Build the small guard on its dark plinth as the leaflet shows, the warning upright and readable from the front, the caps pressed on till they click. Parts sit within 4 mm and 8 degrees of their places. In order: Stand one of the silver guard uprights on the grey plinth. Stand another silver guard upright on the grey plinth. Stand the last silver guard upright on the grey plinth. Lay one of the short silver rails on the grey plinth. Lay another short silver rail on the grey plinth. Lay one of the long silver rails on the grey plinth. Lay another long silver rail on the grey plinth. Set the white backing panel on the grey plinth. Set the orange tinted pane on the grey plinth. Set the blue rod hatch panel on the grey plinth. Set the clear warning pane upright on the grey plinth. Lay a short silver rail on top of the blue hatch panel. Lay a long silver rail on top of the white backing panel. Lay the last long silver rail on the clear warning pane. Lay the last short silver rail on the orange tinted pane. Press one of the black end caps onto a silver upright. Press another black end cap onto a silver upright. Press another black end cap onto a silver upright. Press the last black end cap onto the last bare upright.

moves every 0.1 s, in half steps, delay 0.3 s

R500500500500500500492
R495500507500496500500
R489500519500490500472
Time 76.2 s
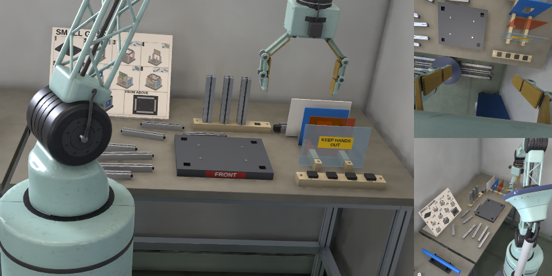C526 R575643625500600500600500508176e496489572

R479500541500482500500
R466498562500474500471
R459498576500468500500
R457500579500464500470
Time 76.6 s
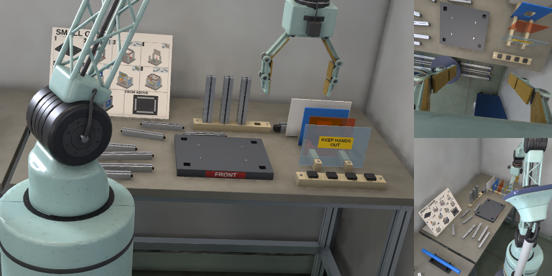C526 R573643628500600500599500513149e495489572

R457502579502464501500
R457502579502464501475
R457500579503464502500
R455502581503464502480
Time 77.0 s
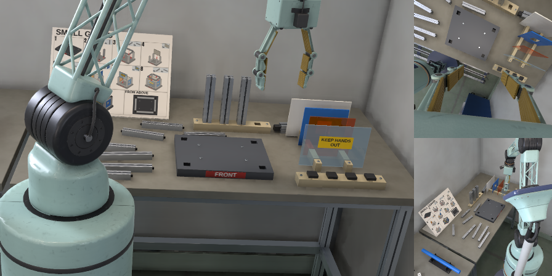C526 R564643644501600499593500538111e492490580

R457506579503464502500
R457508579503464502485
R457510579503464502500
R457510579504464501491
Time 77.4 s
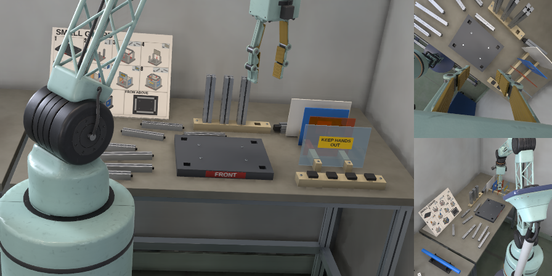C526 R555643661501600499579500561080e490492588

R455512581503464502500
R458512581503464502496
R458516581503464502500
R457518579504464501500
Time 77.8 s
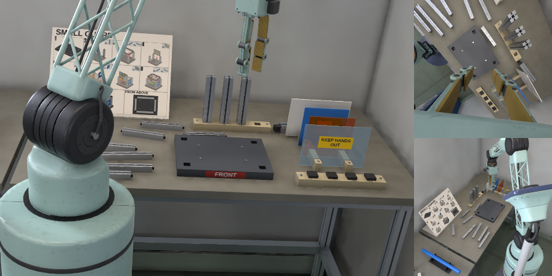C526 R545646679501600499559501580062e487495598

R457518579504464501500
R457520579504464501500
R457522582503464502500
R455524581502464501497
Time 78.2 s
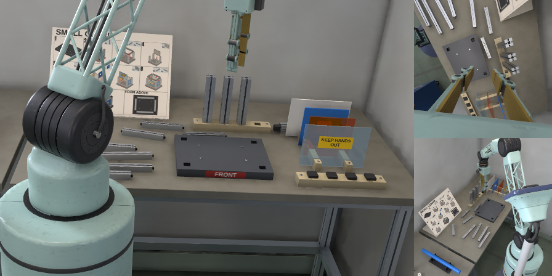C526 R535649696500600499535501594058e485500609

R459524576503466500497
R462522571504468501500
R472524554504476501497
R482530536504486501500
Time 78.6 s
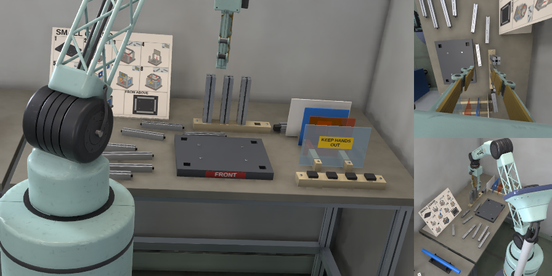C526 R526653713500600498508502600058e483507622

R490528518504494501500
R498518506
R500510500503498502500
hold
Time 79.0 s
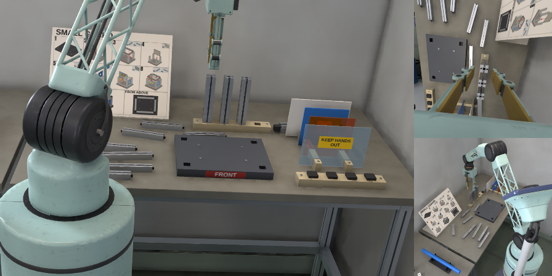C526 R520659724501600498493502600055e481513631

hold
hold
R500512500500500500495
R500530500
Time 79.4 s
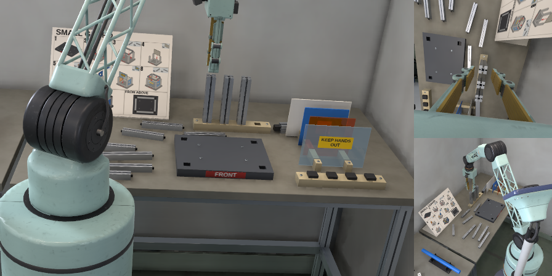C526 R520661724500600500491500600055e481514632

R500544500
R500550500
R500552500
R500554500
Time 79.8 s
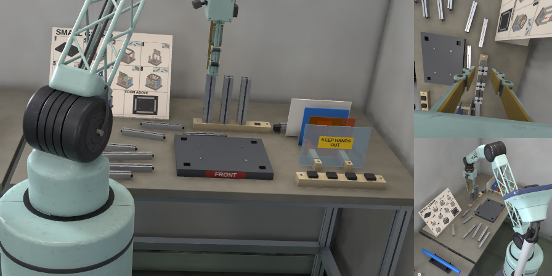C526 R520665724500600500491500600050e482515633

R500548500
R500538500
R500524500
R500514500
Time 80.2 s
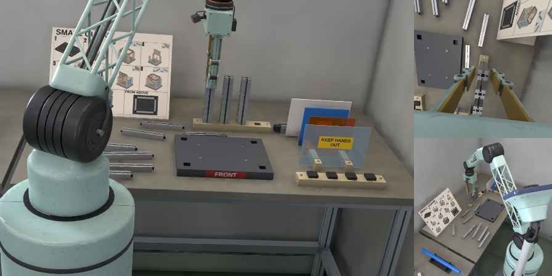C526 R520677724499600499491501600050e484520638

R500506500
hold
hold
R498498499501500498460
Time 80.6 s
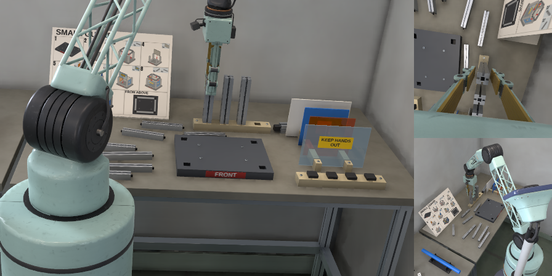C526 R520682724500600500491500600050e485522640

R498500499500500500460
R500500500500500500460
hold
R500500500500500500460
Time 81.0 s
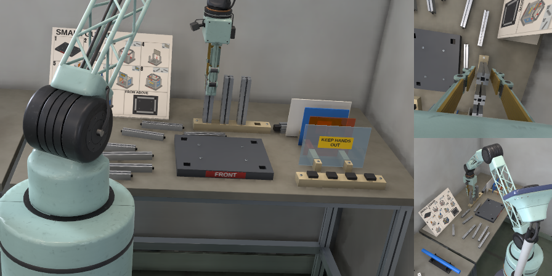C526 R520682724500600500491500600050e485522640

hold
hold
hold
hold
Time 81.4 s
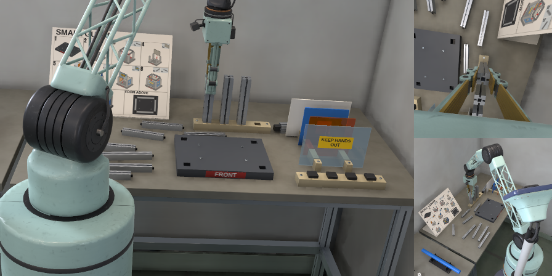C526 R520682724500600500491500600029e485522640

hold
R500484500
R500468497
R499448494
R498440486
R494448464
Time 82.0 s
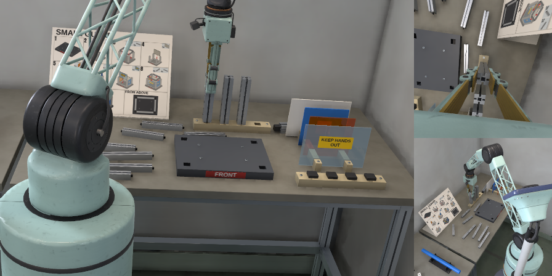C526 R520680724500600500491500600029e485522640

R489466439
R485478416
R481482399
R478486392
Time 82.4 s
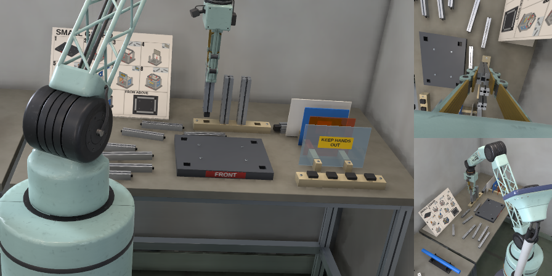C526 R519669718500600501491499600029e482515633

R478490392
R478494392
R479496390
R479502390
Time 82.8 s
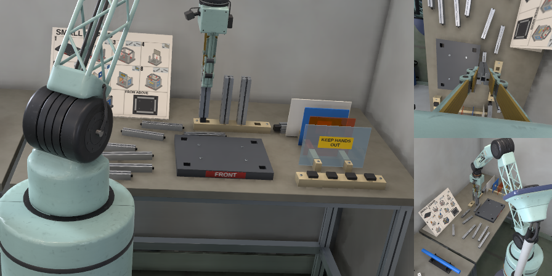C526 R515666697501600503492498600029e478503618

R479504390
R480508393
R480510393
R481512401
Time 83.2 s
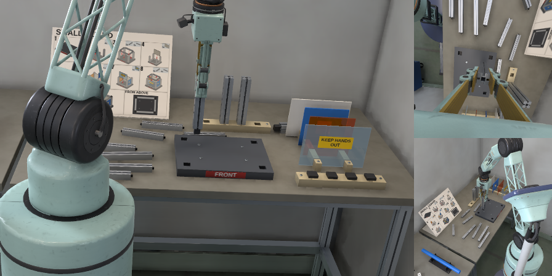C526 R510666673501600502492498600029e475494603

R483514413
R489522439
R492528463
R497526483
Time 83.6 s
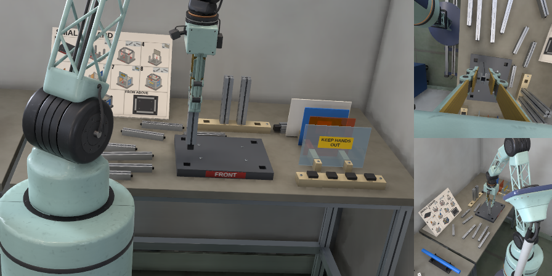C526 R506669651500600502492498600029e472488591

R501516496
hold
hold
R500498500
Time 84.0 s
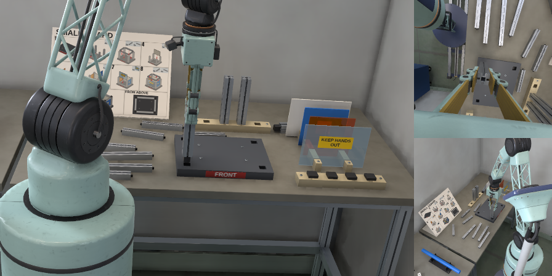C526 R505674643500600500491500600029e474488590

R500500500
hold
hold
hold
hold
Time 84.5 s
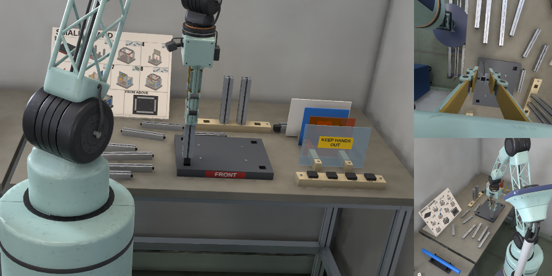C526 R505674644500600500491500600029e474489591

R502506501
R503512502
R503516502
R500518500
R500522500
R500524500
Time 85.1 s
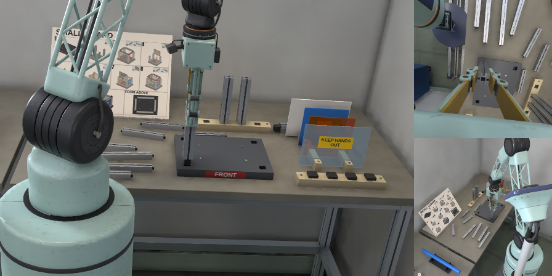C526 R505676644500600500491500600029e475489592

R500518500
R500510500
R500504500
hold
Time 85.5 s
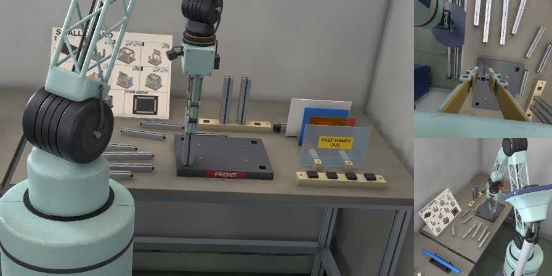C526 R506681644500600500491500600029e477492597

R500502500
hold
R500504500500500500516
hold
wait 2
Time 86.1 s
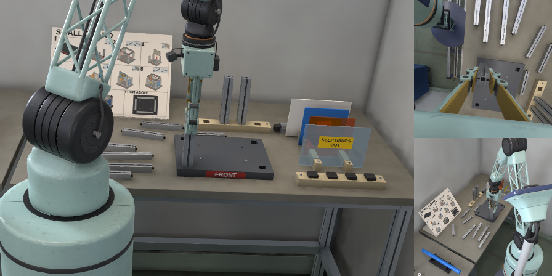C526 R505682644500600500492500600029e478492598

hold
hold
R500482500
R500462500
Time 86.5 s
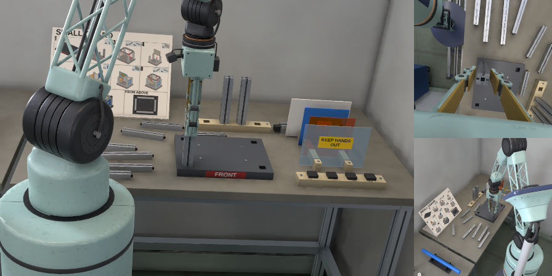C526 R505682644500600500491500600046e478493598

R500434500
R502420504
R506420519
R514436539499500502504
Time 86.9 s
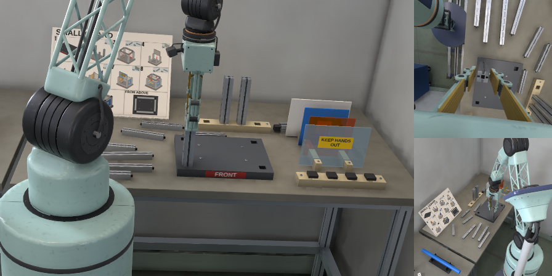C526 R505677644500600500491500600046e476491595

R526458567
R532470586499500502507
R536476598
R537478601
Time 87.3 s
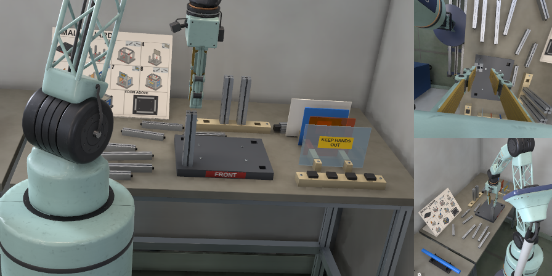C526 R508661650500600500491500600046e470485584

R537480601
R537482601503500500503
R538486602
R540496604
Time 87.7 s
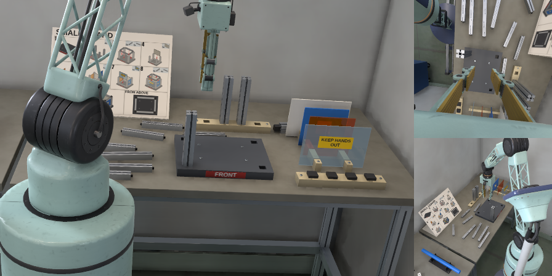C526 R515655670499600499491501600053e473490594

R539508605
R537514604
R535516603
R537516601
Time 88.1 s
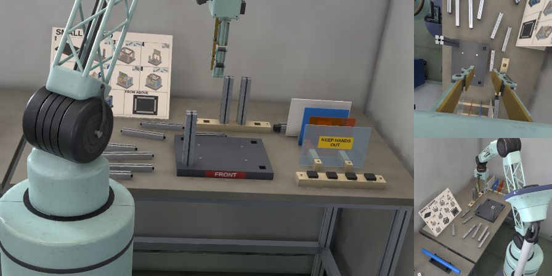C526 R523653692499600498491502600056e479497607

R536514596
R532516583
R522522559
R514528536
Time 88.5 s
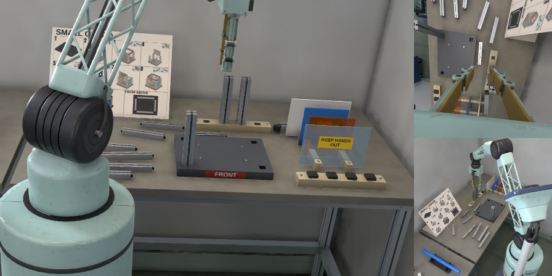C526 R531655714499600498491502600056e485509623

R506524516
R501518506
R499510502
hold
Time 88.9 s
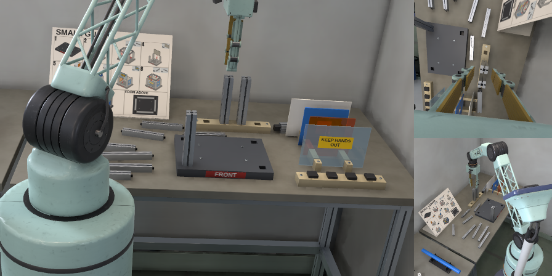C526 R535660725499600499491501600056e490518633

R500500500501500498500
hold
R500502500500500500494
R499514502
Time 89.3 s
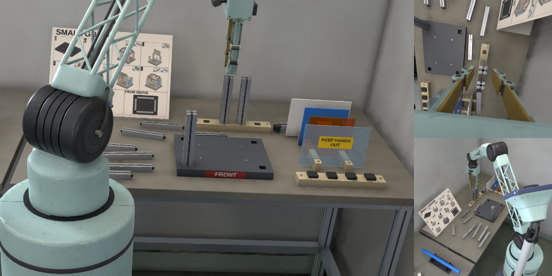C526 R535661725499600500491500600056e490518633

R499528502
R499544502
R500550500
R500552500
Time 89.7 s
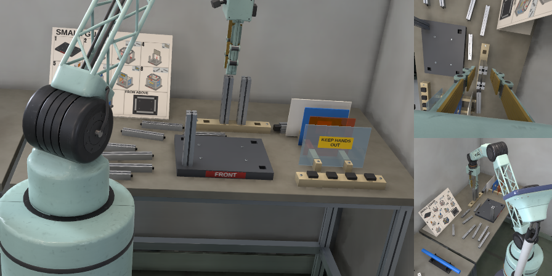C526 R535663725500600500491500600050e490518634

R500552500
R500546500
R500538500
R500526500
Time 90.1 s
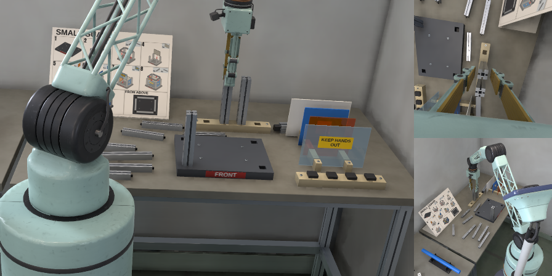C526 R535674725499600499491501600050e492523638

R500514500
R500504500
hold
R500500500
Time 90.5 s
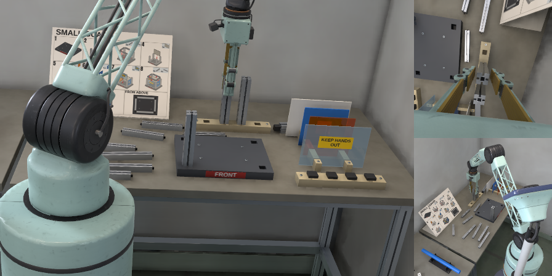C526 R535682725499600500491500600050e493526641

R500500500500500500460
R500500500500500500460
R500500500500500500460
R500500500500500500461
hold
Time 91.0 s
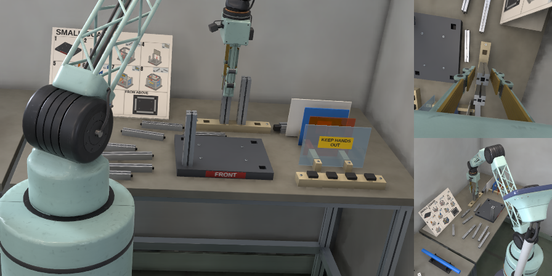C526 R535682725500600500491500600046e493526641

hold
hold
hold
R500484500
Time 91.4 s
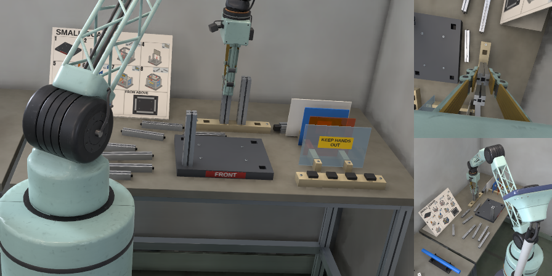C526 R535682725500600500491500600029e493527641

R500468500
R502448494
R505442486
R512450465
R520464441
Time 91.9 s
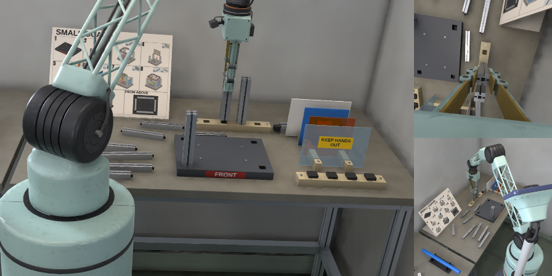C526 R535677725500600500491500600029e493525640

R530478419
R533482404
R538488397
R537490394
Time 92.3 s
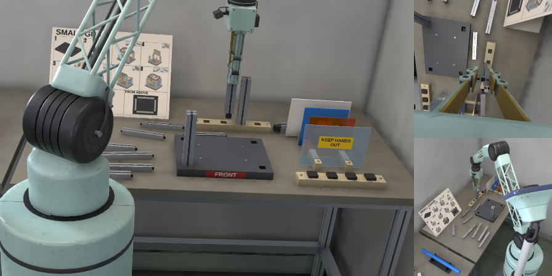C526 R538668716500600501491499600029e492517631

R537494394
R536498396
R536502396
R538504397
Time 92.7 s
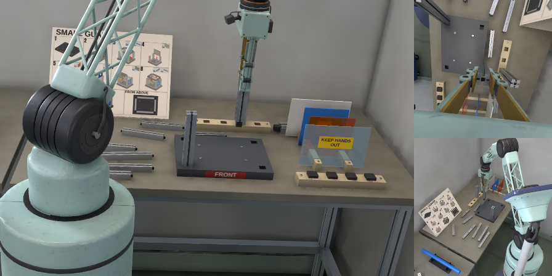C526 R546666694500600502492498600029e495508617

R539508395
R537510399
R533514404
R530516416
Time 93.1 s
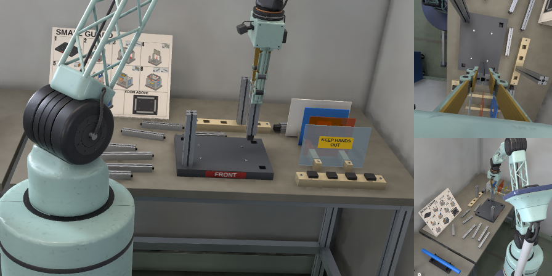C526 R554667671499600502491498600029e498503605

R522522440
R514526463
R506526485
R502516497
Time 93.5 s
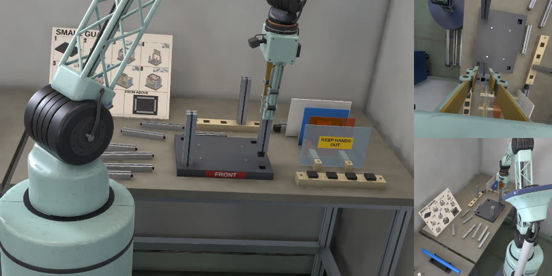C526 R561670652499600502492498600029e503500595

hold
hold
R500500500
hold
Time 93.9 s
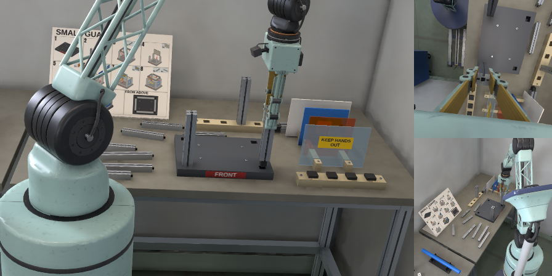C526 R563675648499600500492500600029e506501595

hold
hold
hold
hold
hold
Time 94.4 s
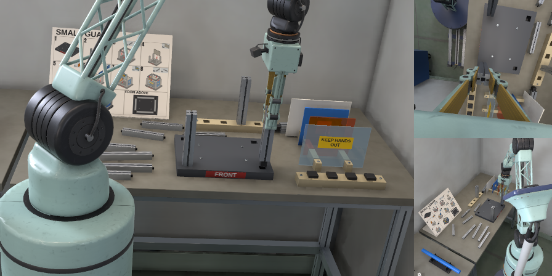C526 R563675648500600500491500600029e506502595

R500504500
R500512500
R500516503
R500518500
R500520500
R500522500501500498500
R500518500
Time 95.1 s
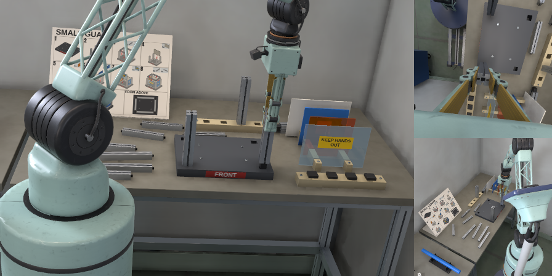C526 R563677649500600500491500600029e507503596

R500510500
hold
R500500500
hold
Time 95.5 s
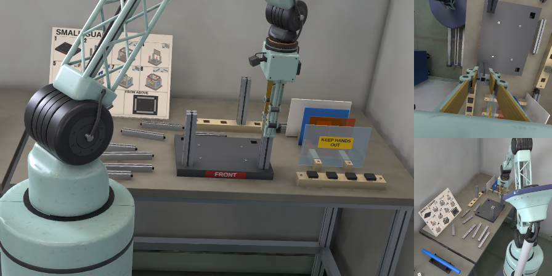C526 R562682649500600500491500600029e509505598

hold
R500502500500500500516
hold
hold
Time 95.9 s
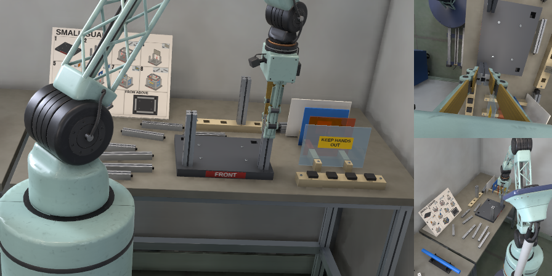C526 R563682649500600500491500600029e509505599

hold
hold
hold
R500482500
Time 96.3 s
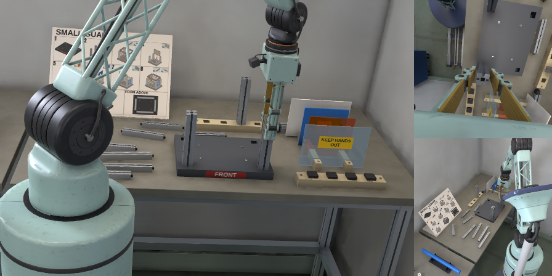C526 R563682649500600500491500600046e509505599

R500460500
R499432502
R498416506500500500503
R496418524500500500503
R494434547499500502505
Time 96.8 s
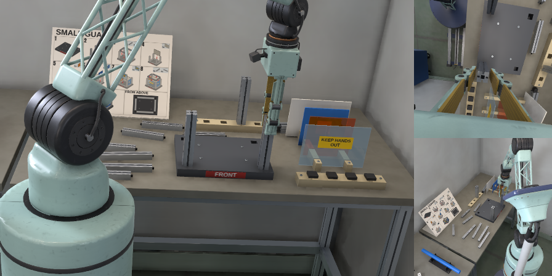C526 R562676649500600500491500600046e507503597

R489458575
R485470595499500502503
R483474608
R482476609
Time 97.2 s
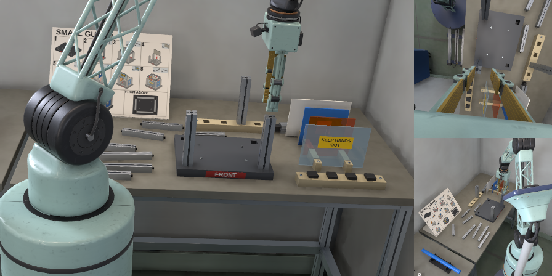C526 R561660656500600500492500600051e499497592

R482480609
R484484611
R482496612
R482508612504500501503
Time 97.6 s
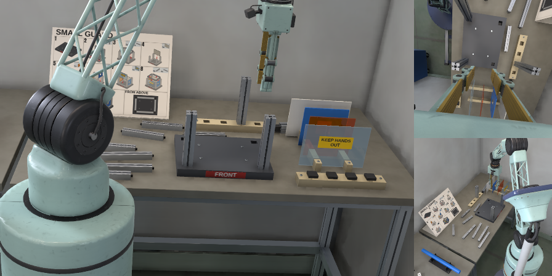C526 R558654678500600499492501600054e497501603

R482514612
R484514611
R483514605503500500500
R485516592
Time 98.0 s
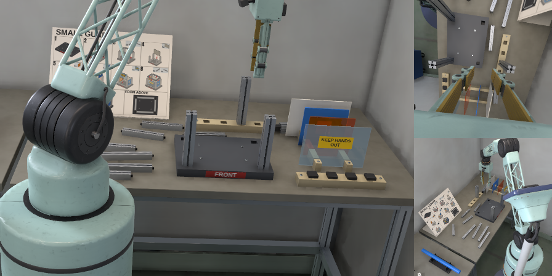C526 R554654702500600499492501600057e497509616

R489522568
R496528541
R498526520
R499518509
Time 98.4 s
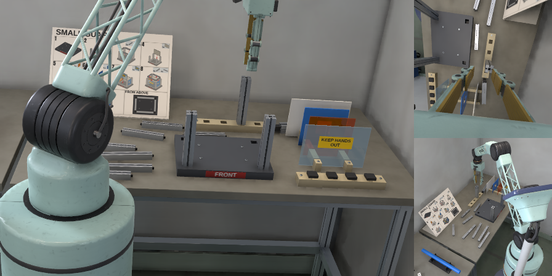C526 R550656723500600498492502600057e497520631

R497508500
hold
R500500500
hold
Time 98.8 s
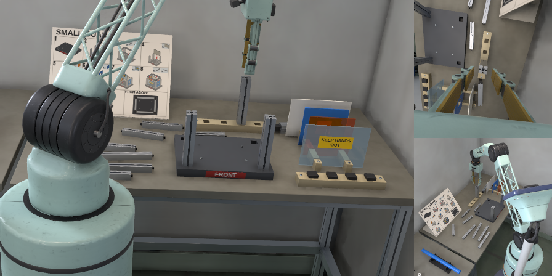C526 R550661726500600499492501600057e498524636

R500502500502500501493
R500514500
R498528499500500500500
R497544500
